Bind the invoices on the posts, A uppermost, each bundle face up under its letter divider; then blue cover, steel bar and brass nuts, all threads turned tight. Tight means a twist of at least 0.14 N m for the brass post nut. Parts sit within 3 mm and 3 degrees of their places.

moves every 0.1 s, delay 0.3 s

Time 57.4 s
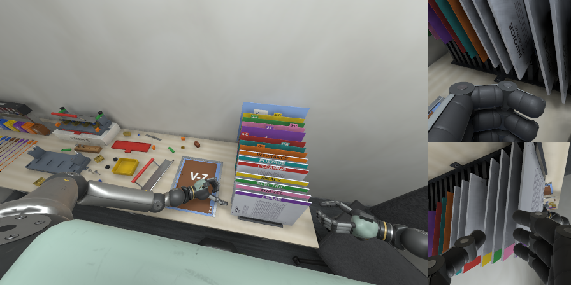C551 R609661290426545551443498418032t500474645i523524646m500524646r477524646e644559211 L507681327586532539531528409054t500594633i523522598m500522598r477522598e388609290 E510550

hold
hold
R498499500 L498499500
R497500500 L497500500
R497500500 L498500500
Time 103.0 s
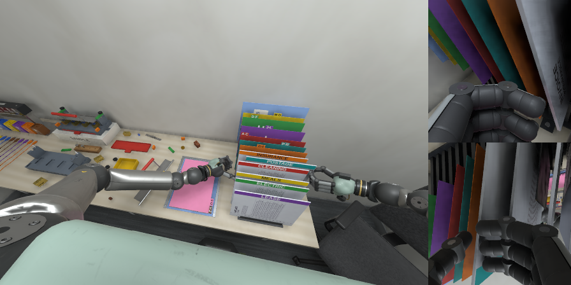C551 R602650321427545551443499418012t500458645i523487626m500487626r477487626e643575217 L524669352581530550540534415054t500594633i523522598m500522598r477522598e401612299 E510550

R498499499
Rr500502501 Lt500500499
Rr500502502 Lt500500501
Rr500502503 Lt500499501
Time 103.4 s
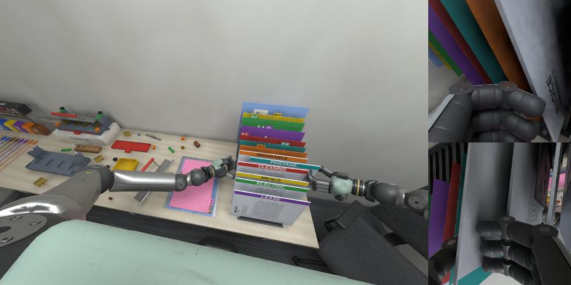C551 R601650322427545551443499418012t500458645i523487626m500487626r477487626e642575217 L526669352580530551541534416055t500594633i523522598m500522598r477522598e402613299 E510550

Rr500502503
Lt500497502
Rt500510500r500502502
Rt500519501r500501501 Lt500498502
Rt500526496r500498498 Lt500500499
Rt500526495r500498497 Lt500502499
Rt500528490r500497496 Lt500503498
Rt500529488i500498499m500498500r500495494 Lt500504497
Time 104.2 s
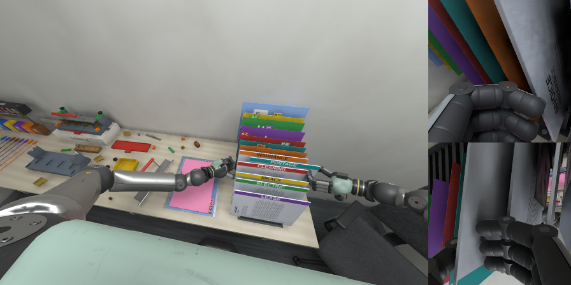C551 R601650322427545551443499418005t500465645i523487626m500487626r477488628e642575217 L526669352580530551541534416052t500592635i523522598m500522598r477522598e402613299 E510550

Rt500530485i500496498m500495499r500491492
Rt500530484i500493498m500492499r500489491 Lt500502497
Ri500491498
Rt500530483 Lt500500499
